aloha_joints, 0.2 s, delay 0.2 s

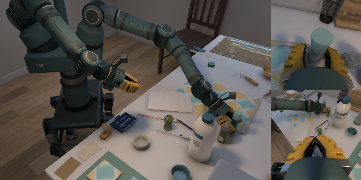R joints -35 67 -1 74 60 37 72, 536 334 233, -7 81 -58, 100 9 0, 0. L joints 76 83 70 60 27 -31 74, 599 739 48, 60 60 -53, 71 -71 0, 49. Torso joints 96. Camera 1222 278 731, -80 7 -60, 9 100 -1
[1.326, 1.444, 1.215, 1.053, 0.472, -0.541, 1.288, 0.56, -0.607, 1.165, -0.022, 1.292, 1.040, 0.654, 1.255, 0.00, 0.096]

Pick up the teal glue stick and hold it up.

[1.323, 1.445, 1.214, 1.048, 0.473, -0.539, 1.287, 0.00, -0.607, 1.166, -0.023, 1.291, 1.040, 0.654, 1.256, 0.00, 0.096]
